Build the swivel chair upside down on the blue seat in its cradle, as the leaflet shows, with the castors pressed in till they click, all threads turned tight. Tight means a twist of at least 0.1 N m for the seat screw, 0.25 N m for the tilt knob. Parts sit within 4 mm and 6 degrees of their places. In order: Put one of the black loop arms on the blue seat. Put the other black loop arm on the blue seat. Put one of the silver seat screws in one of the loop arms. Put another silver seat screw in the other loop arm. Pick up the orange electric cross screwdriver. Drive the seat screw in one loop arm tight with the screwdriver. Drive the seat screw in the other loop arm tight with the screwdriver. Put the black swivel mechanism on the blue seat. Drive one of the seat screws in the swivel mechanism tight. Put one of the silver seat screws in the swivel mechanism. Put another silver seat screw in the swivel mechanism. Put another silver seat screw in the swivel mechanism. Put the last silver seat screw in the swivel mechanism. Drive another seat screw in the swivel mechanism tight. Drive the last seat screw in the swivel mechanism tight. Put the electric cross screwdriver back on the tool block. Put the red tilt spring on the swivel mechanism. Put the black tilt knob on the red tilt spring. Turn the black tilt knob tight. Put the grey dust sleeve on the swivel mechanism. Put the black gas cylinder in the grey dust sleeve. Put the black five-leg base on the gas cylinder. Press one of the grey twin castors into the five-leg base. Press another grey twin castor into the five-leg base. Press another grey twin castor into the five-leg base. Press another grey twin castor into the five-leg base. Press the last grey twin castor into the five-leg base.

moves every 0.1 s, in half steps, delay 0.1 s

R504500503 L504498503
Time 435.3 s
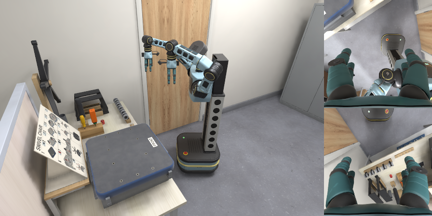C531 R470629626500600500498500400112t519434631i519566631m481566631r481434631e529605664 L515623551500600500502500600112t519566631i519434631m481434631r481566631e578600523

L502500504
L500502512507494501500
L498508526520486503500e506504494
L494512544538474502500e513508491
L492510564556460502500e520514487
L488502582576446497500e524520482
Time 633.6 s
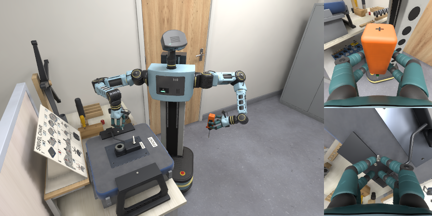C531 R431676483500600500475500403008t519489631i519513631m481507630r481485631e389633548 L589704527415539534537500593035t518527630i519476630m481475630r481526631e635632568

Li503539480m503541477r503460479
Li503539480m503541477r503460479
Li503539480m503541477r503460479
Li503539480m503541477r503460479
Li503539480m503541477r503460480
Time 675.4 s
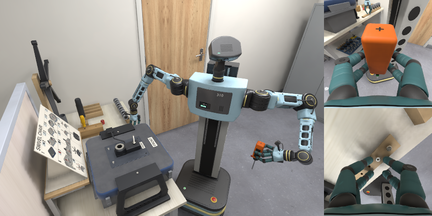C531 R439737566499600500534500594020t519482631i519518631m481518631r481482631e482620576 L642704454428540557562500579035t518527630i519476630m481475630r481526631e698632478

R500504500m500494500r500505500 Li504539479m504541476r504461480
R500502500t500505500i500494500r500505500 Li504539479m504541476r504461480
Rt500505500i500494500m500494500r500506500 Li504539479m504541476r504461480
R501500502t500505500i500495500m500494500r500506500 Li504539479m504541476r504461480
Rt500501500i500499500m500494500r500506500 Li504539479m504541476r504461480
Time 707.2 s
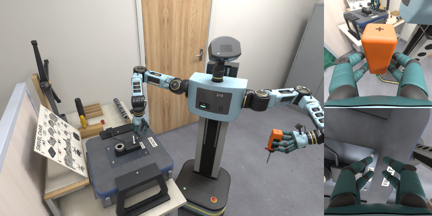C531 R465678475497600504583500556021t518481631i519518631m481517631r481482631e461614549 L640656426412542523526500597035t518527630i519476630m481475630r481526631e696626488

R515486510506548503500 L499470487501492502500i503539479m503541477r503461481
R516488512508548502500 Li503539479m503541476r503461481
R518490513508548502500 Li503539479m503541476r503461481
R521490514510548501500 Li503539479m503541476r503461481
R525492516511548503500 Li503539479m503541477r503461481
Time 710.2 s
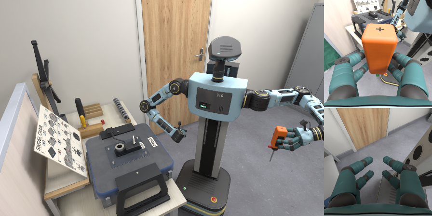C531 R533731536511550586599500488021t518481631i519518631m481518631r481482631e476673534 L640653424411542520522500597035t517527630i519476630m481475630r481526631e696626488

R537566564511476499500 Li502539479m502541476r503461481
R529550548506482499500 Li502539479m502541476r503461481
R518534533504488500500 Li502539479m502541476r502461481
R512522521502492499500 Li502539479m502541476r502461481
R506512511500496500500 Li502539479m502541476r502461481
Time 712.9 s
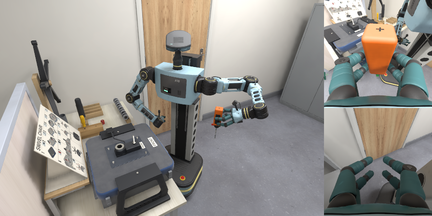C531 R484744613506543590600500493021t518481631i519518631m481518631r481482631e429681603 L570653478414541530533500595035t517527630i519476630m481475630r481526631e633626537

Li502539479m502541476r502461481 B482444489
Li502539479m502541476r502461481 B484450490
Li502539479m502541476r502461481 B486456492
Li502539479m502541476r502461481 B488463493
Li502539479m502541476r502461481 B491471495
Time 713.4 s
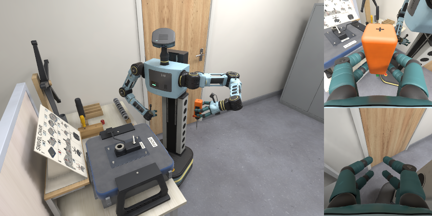C531 R469744634509543590600500490021t518481631i519518631m481518631r481482631e412681627 L551653496415542532536500593035t517527630i519476630m481475630r481526631e614626553

Li502539479m502541476r502461481 B494479496
Li502539479m502541476r502461481 B496487498
Li502539479m502541476r502461481
Li502539479m502541476r502461481
Lt501472488i502539479m502541476r502461481
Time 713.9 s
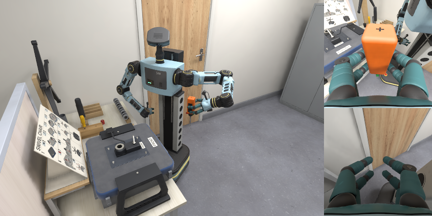C531 R464744640510543590599500489021t518481631i519518631m481518631r481482631e409681632 L545653502415542533537500593035t517527630i519476630m481475630r481526631e610626558

Li502539479m502541476r502461481
Li502539479m501541476r502461481
Lt500472489i502539479m501541477r502461481
Li502539479m502541477r502461481
Li502539479m502541477r502461481
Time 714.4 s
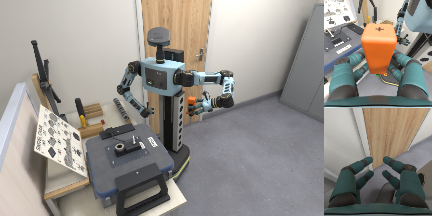C531 R465744640510543590599500489021t518481631i519518631m481518631r481482631e409681632 L545653502415541533537500593035t518527630i519476630m481475630r481526631e610626557

Li502539479m502541476r502461481
Li502539479m502541476r502461481
Li502539479m502541476r502461481
Li502539479m502541477r502461481
Li502539479m502541477r502461481
L493496499i502539479m502541476r502461481
L478488494500496500500i502539479m502541476r502461481
L457478487500490500500i502539479m502541476r502461481
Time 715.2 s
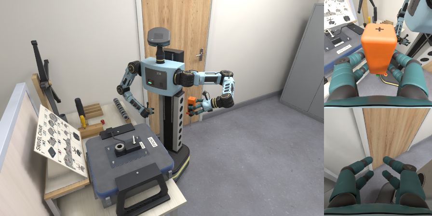C531 R465744640510543590599500489021t518481631i519518631m481518631r481482631e409681632 L544652501415541533536500593035t518527630i519476630m481475630r481526631e610626557

L431466478500484500500i502539479m502541476r502461481
L408458470499480498500i502539479m502541476r502461481
L391450464500476500500i502539479m502541476r502461481
L380448461500474500500i502539479m502541476r502461481
L377448458500472500500i502539479m502541476r502461481
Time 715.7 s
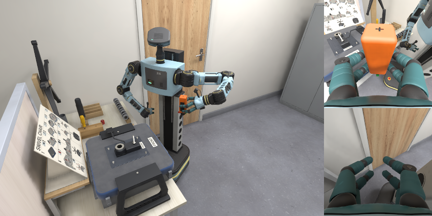C531 R465744640510543590599500489021t518481631i519518631m481518631r481482631e409681632 L524644494412543520522499598035t518527630i519476630m481475630r481526631e610625550

L374452457498474501500i502539479m502541476r502461481
L372456458499474503500i502539479m502541476r502461481
L371462456499476503500i502539479m502541476r502461481
L370468455499478503500i502539479m502541476r502461481
L369472453499480503500i502539479m502541476r502461481
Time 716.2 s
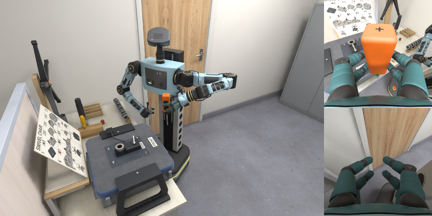C531 R465744640510543590599500489021t518481631i519518631m481518631r481482631e409681632 L498637484410543506506499600035t518527630i519476630m481475630r481526631e607621530

L368478451499482503500i502539479m502541476r502461481
L368482454497482504500i502539479m502541476r502461481
L367486452497484504500i502539479m502541476r502461481
L368490454497486504500i502539479m502541476r502461481
L367496452499488503500i502539479m502541476r502461481e398520392
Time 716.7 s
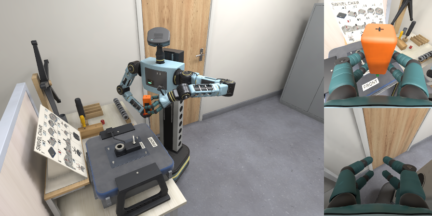C531 R465744640510543590599500489021t518481631i519518631m481518631r481482631e409681632 L470635473410543497496499600035t518527630i519476630m481475630r481526631e593623504

L367502452499488503500i502539479m502541476r502461481e391516405
L368506451499490503500i502539479m502541476r502461481e384512418
L369512453497492504500i502539479m502541476r502461481e382510430
L371516452497492504500i502539479m502541476r502461481e379506441
L373522451i502539479m502541476r502461481
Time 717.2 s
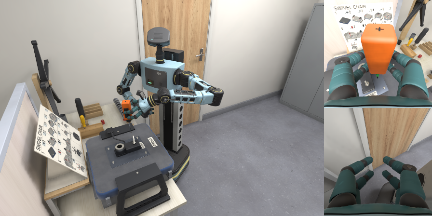C531 R465744640510543590599500489021t518481631i519518631m481518631r481482631e409681632 L446637463409542493491499600035t518527630i519476630m481475630r481526631e569626486

L375526450i502539479m502541476r502461481
L381532453498496501500i502539479m502541476r502461481
L396534459499496503500i502539479m502541476r502461481
L416536468i502539479m502541476r502461481
L443532479497496504500i502539479m502541476r502461481
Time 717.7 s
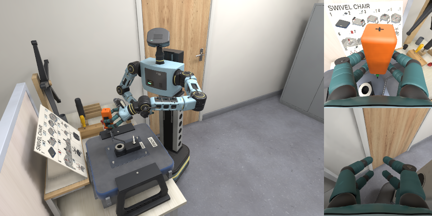C531 R464744640510543590599500489021t518481631i519518631m481518631r481482631e408681632 L421645453409541491489498599035t518527630i519476630m481475630r481526631e545629481

L466528487i502539479m502541476r502461481
Li502539479m502541476r502461481
L495506498i502539479m502541476r502461481
Li502539479m502541476r502461481
Li502539479m502541476r502461481
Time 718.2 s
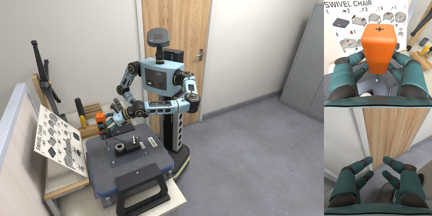C531 R464744640510543590599500489021t518481631i519518631m481518631r481482631e408681632 L418648452409540490488499599035t518527630i519476630m481475630r481526631e541631481

Li502539479m502541476r502461481
Li502539479m502541476r502461481
Li502539479m502541476r502461481
Li502539479m502541476r502461481
Li502539479m502541476r502461481
Li502539479m502541476r502461481
Li502539479m502541476r502461481
Li502539479m502541476r502461481
Li502539479m502541476r502461481
Li502539479m502541476r502461481
Li502539479m502541476r502461481
Li502539479m502541476r502461481
Li502539479m502541476r502461481
Li502539479m502541476r502461481
L504496503i502539479m502541476r502461481
Li502539479m502541476r502461481
Li502539479m502541476r502461481
L502496504i502539479m502541476r502461481
L502496504i502539479m502541476r502461481
Li502539479m502541476r502461481
Li502539479m502541476r502461481
L505500502i502539479m502541476r502461481
L507506501i502539479m502541476r502461481
L509512500i502539479m502541476r502461481
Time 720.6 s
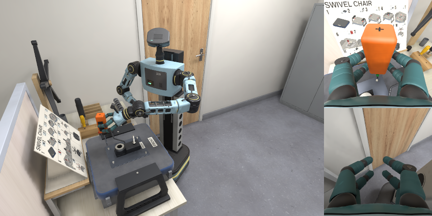C531 R464744640510543590599500489021t518481631i519518631m481518631r481482631e408681632 L418648452409540489488499599035t518527630i519476630m481475630r481526631e541632481

L509514500i502539479m502541476r502461481
L507512501i502539479m502541476r502461481
L505510502i502539479m502541476r502461481
L504508503i502539479m502541476r502461481
L502510504i502539479m502541476r502461481
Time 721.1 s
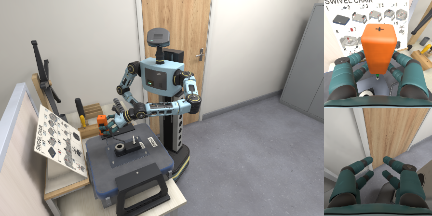C531 R464744640510543590599500489021t518481631i519518631m481518631r481482631e408681632 L420651451409540489488499599035t518527630i519476630m481475630r481526631e542633481

L501510502i502539479m502541476r502461481
L501510502i502539479m502541476r502461481
L501508502i502539479m502541476r502461481
Li502539479m502541476r502461481
L501508502i502539479m502541476r502461481
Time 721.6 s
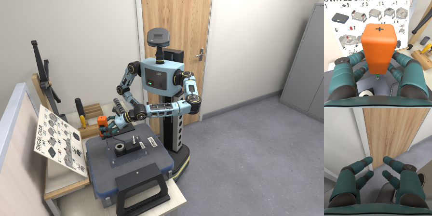C531 R465744640510543590599500489021t518481631i519518631m481518631r481482631e408681632 L420652451409539489488499599035t518527630i519476630m481475630r481526631e542634481

L501508502i502539479m502541476r502461481
Li502539479m502541476r503461481
Li502539479m502541476r503461481
L501510502i502539479m502541476r503461481
Li502539479m502541476r503461481
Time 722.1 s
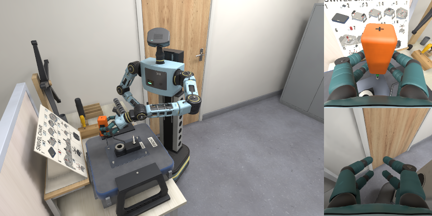C531 R465744640510543590599500489021t518481631i519518631m481518631r481482631e408681632 L420653451409539489488500599035t518527630i519476630m481475630r481526631e542634481

Li502539479m502541476r503461481
Li502539479m502541476r503461481
L500510500i502539479m502541476r503461481
Li502539479m502541476r503461481
L501510502i502539479m502541476r503461481
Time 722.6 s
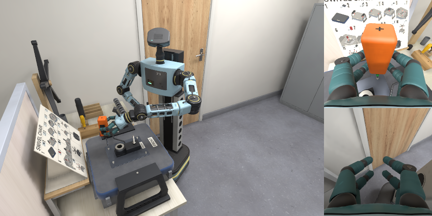C531 R465744640510543590599500489021t518481631i519518631m481518631r481482631e408681632 L420653451409539489488500599035t518527630i519476630m481475630r481526631e542634481

Li502539479m502541477r503461481
L501510502i503539479m502541477r503461481
Li503539479m502541477r503461481
L501512502i503539479m502541476r503461481
Li503539479m502541476r503461481
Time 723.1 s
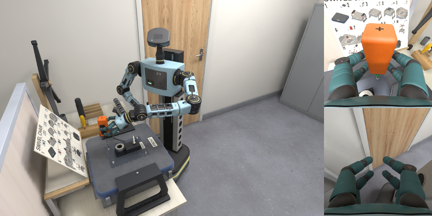C531 R465744640510543590599500489021t518481631i519518631m481518631r481482631e408681632 L420653451409539489488500599035t518527630i519476630m481475630r481526631e542634481

Li503539479m502541477r503461481
Li503539479m502541477r503461481
L500512500i503539479m502541477r503461481
Li503539479m503541477r503461481
Li503539479m503541477r503461481
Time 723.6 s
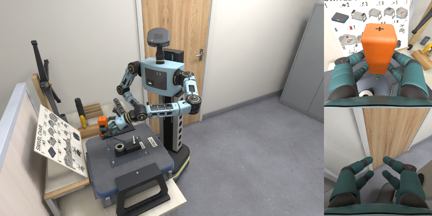C531 R465744640510543590599500489021t518481631i519518631m481518631r481482631e408681632 L420653451409539489488500599035t518527630i519476630m481475630r481526631e542635481

Li503539479m503541477r503461481
L501512502i503539479m503541477r503461481
Li503539479m503541477r503461481
Li503539479m503541477r503461481
Li503539479m503541477r503461481
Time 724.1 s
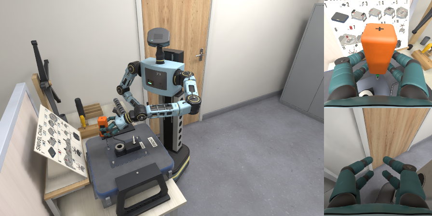C531 R465744640510543590599500489021t518481631i519518631m481518631r481482631e408681632 L420653451409539489488500599035t518527630i519476630m481475630r481526631e542635481

Li503539479m503541477r503461481
Li503539479m503541477r503461481
Li503539479m503541477r503461481
Li503539479m503541477r503461481
Li503539479m503541477r503461481
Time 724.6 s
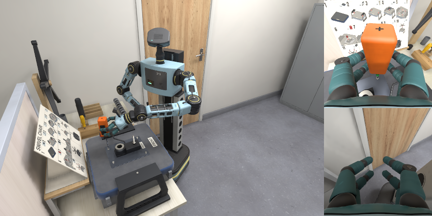C531 R465744640510543590599500489021t518481631i519518631m481518631r481482631e408681632 L420654451409539489488500599035t518527630i519476630m481475630r481526631e542635481

Li503539479m503541476r503461481
Li503539479m503541477r503460481
Li503539479m503541477r503460481
Li503539479m503540477r503460480
Li503539479m503540477r503459480
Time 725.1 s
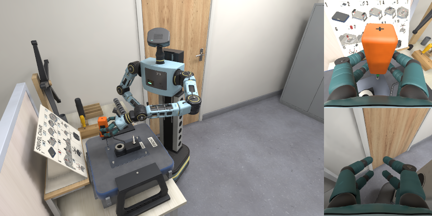C531 R465744640510543590599500489021t518481631i519518631m481518631r481482631e408681632 L420654451409539488487499599035t519527630i519476630m481475630r481527631e542635481

Li503538479m503540477r503459479
Li503538480m503539478r503458479
Li503537480m503538479r503458479
Lt499471489i503537481m503538479r503458479
Li503537481m503538479r503458479
Li503537481m503538479r503458479
Li503537481m503538479r503458479
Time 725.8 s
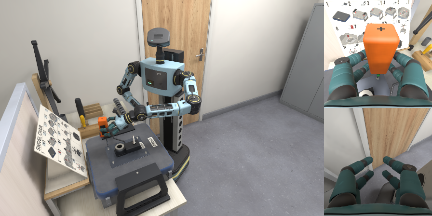C531 R465744640510543590599500489021t518481631i519518631m481518631r481482631e408681632 L420654451409539488486499599035t518528631i519477629m481476629r481527631e542634481

Li503537481m503538479r503458479
Li503537481m503538479r503458479
L500506504499500498500i503537481m503538479r503458478
L500502504499498498500i503537481m503538479r503458478
L500500504499496498500i503537481m503538479r503458478e502486499
L500496504499496498500i503537481m503538479r503458478
L502494504i503537481m503538479r503458478
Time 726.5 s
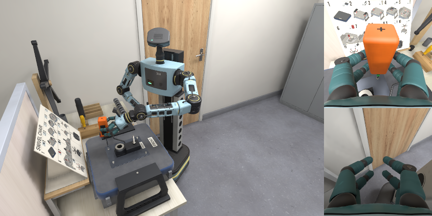C531 R464744640510543590599500489021t518481631i519518631m481518631r481482631e409681632 L419654451409540485483499599035t518528631i519477629m481476629r481527631e543633481

L502490504i503537481m503538479r503458479
L502486504i503537481m503539479r503458479
L502480504i503537481m503539479r503458479
L502468504i503537481m503539479r503458479
L506456499i503537481m503539479r503458479
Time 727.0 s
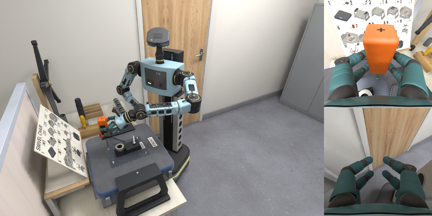C531 R464744640510543590599500489021t518481631i519518631m481518631r481482631e409681632 L419652451409540485483499599035t518528631i519477629m481476629r481527631e543631481

L514464483i503537481m503539479r503458479
L520474457500502500500i503537481m503539479r503458479
L530486422502504499500i503537481m503539479r503458479
L542492402i503537481m503539479r503458479
L548494396500504500500i503537481m503539479r503459479
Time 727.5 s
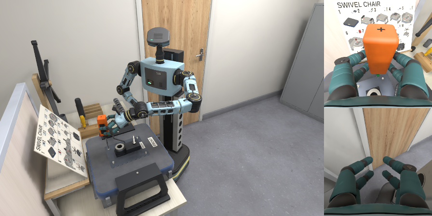C531 R464744640510543590599500489021t518481631i519518631m481518631r481482631e409681632 L424647440410541486485499599035t518528631i519477629m481476629r481527631e542632481

L548496408500504500500i503537481m503539479r503459479
L539502429500504500500i503537481m503539479r503459479
L527506453i503537481m503539479r503459479
L514506476i503537481m503539479r503459479
L507502492498500501500i503537481m503539478r503459478
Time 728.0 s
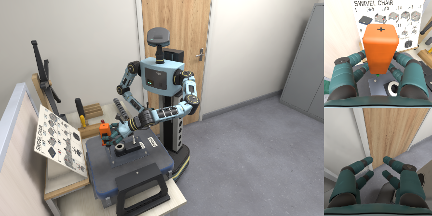C531 R464744640510543590599500489021t518481631i519518631m481518631r481482631e409681632 L431648426409541489487498599035t518528631i519477629m481475629r481527631e539634482

Li503537481m503539478r503459478
Li503537481m503539478r503459478
Li503537481m503539479r503459479
Li503537481m503539479r503459479
Li503537481m503539478r503459478
Li503537481m503539478r503459478
Li503537481m503539478r503459478
Li503537481m503539478r503459478
Li503537481m503539478r503459478
Li503537481m503539478r503459478
Li503537481m503539478r503459478
Li503537481m503539478r503459478
Lt500471488i503537481m503539479r503459478
Li503537481m503539479r503459478
L504500503i503537481m503539479r503459478
L507506501i503537481m503539478r503459478
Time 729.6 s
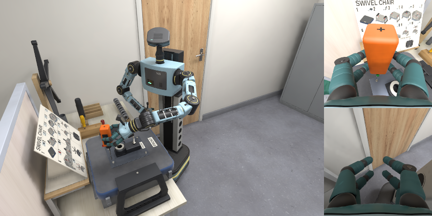C531 R464744640510543590599500489021t518481631i519518631m481518631r481482631e409681632 L431648426409540489487499599035t518528630i519476629m481475629r481527631e539635482

L509510500i503537481m503539478r503459478
L512512500i503537481m503539478r503459478
L509512500i503537481m503539478r503459478
L505510502i503537481m503539479r503459478
L504510503i503537481m503539479r503459478
